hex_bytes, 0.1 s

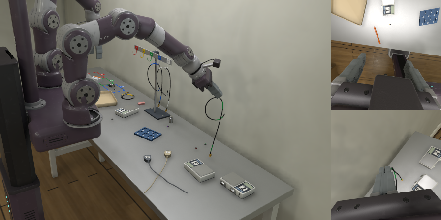R 229 496 1222, 68 72 15, -8 28 -96, 1. L -327 444 1564, 0 100 0, 55 0 -84, 94. Base. Camera 819, 1 43 90, 100 -3 0

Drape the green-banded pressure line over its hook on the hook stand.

7F67B077E78D80E8CDFF6800800800800800800000800800800
